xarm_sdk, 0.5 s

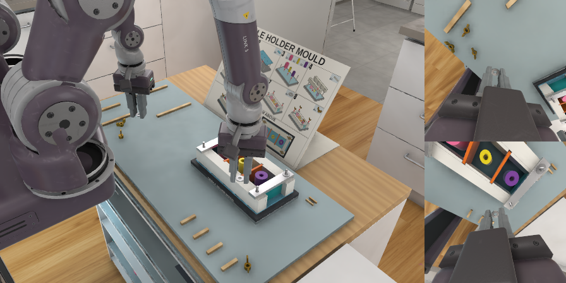R 390 -203 128, 0 1 -100, 71 -71 -1, 17. L 343 174 115, 0 1 -100, 66 -75 -1, 17. Base. Camera -27 -658 687, 48 64 -61, 80 -60 0
right.set_servo_cartesian([389.6, -203.3, 128.1, -179.6, -0.1, 45.0])
right.set_gripper_position(158)
left.set_servo_cartesian([342.9, 174.4, 114.9, -179.5, -0.5, 41.3])
left.set_gripper_position(149)
base.move(0.0, 0.0, 0.0)

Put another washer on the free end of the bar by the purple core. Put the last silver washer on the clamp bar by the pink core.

right.set_servo_cartesian([418.7, -231.9, 117.3, -179.9, -0.1, 44.9])
right.set_gripper_position(84)
left.set_servo_cartesian([383.6, 59.7, 134.4, -180.1, -0.1, 39.4])
left.set_gripper_position(87)
base.move(0.1, 0.0, 0.0)
